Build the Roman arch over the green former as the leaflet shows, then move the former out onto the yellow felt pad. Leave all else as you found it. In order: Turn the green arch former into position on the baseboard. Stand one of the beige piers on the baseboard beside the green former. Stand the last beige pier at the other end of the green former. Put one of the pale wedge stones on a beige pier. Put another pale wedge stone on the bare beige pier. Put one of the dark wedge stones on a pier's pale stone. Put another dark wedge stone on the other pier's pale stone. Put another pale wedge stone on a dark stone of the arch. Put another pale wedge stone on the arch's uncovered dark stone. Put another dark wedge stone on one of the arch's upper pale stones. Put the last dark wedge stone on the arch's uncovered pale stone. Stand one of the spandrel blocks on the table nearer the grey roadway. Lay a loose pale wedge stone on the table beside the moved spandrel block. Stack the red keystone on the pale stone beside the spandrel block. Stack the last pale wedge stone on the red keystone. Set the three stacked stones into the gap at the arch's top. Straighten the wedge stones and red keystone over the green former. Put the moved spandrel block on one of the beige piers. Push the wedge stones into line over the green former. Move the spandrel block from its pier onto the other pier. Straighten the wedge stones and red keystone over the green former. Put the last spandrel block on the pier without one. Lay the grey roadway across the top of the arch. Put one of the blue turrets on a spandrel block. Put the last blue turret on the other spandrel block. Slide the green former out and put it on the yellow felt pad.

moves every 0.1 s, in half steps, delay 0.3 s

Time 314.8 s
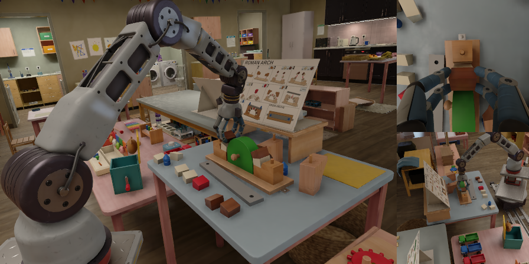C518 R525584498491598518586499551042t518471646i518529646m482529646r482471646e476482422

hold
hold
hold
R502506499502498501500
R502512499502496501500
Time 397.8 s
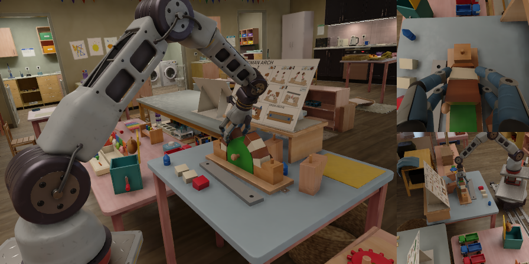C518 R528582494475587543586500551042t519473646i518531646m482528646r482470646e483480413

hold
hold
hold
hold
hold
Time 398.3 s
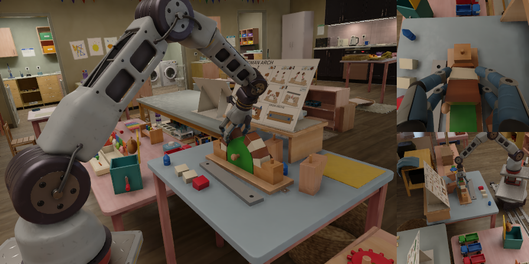C518 R528582494475587543586500551042t519473646i518531646m482528646r482470646e483480413

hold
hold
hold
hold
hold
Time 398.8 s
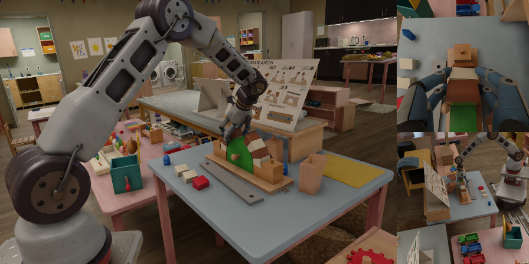C518 R528582494475587543586500551042t519473646i518531646m482528646r482470646e483480413

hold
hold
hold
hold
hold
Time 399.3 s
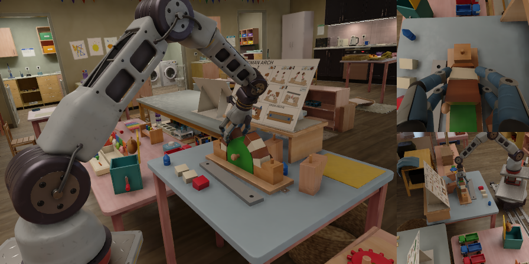C518 R528582494475587543586500551042t519473646i518531646m482528646r482470646e483480413

R501500498501498498500
R501498498501496496500
R500498500502494494500
R500500500504492495500
R500500500504490495500
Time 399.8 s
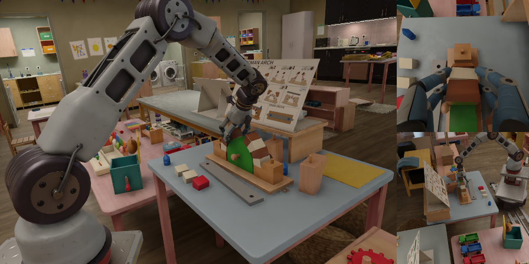C518 R528582493475587543585498552042t519473646i518531646m482528646r482470646e482480413

R502500501504492495500
R499500502501494496500
hold
hold
hold
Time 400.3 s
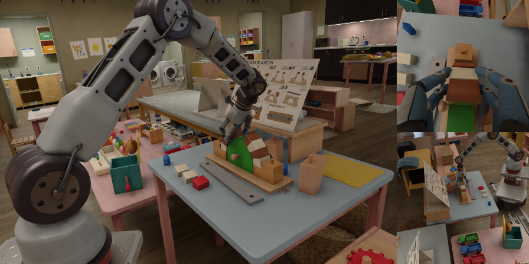C518 R528582494476587544581493558042t519473646i518531646m482528646r482470646e482479413

hold
hold
hold
hold
hold
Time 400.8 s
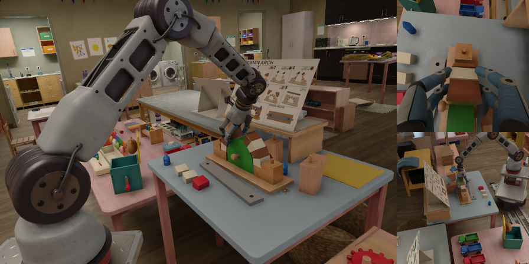C518 R528582494476587544581493558042t519473646i518531646m482528646r482470646e482479413

hold
hold
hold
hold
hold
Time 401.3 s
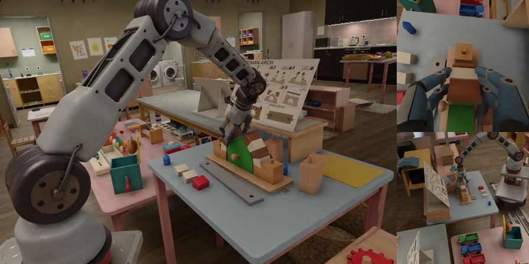C518 R528582494476587544581493558042t519473646i518531646m482528646r482470646e482479413

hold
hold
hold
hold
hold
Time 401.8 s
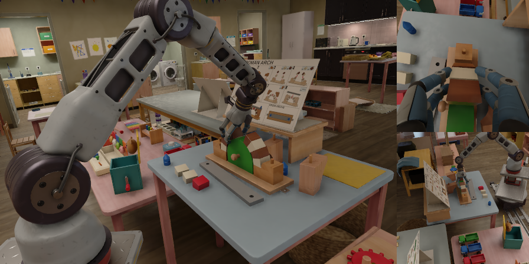C518 R528582494476587544581493558042t519473646i518531646m482528646r482470646e482479413

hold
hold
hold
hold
Rt500513495i501480495m501481494r501521494
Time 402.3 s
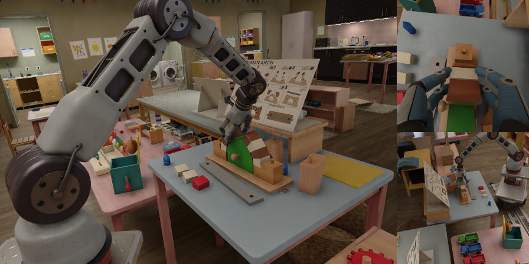C518 R528582494476587544581493558042t519473646i518531646m482528646r482470646e482479413

hold
hold
hold
hold
hold
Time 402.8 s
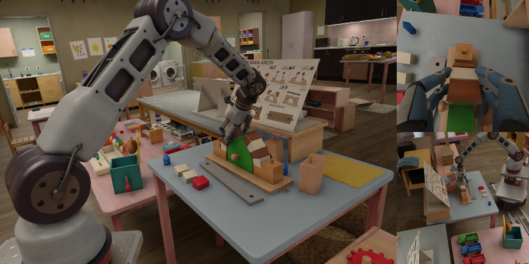C518 R528582494476587544581493558041t519473646i518531646m482528646r482470646e482479413

hold
hold
hold
hold
hold
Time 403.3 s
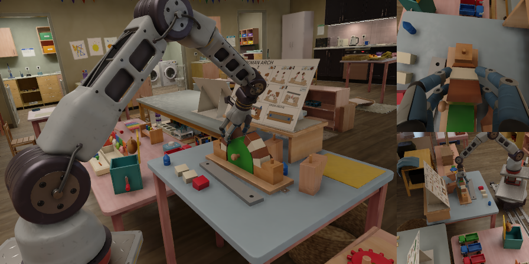C518 R528582494476587544581493558041t519473646i518531646m482528646r482470646e482479413

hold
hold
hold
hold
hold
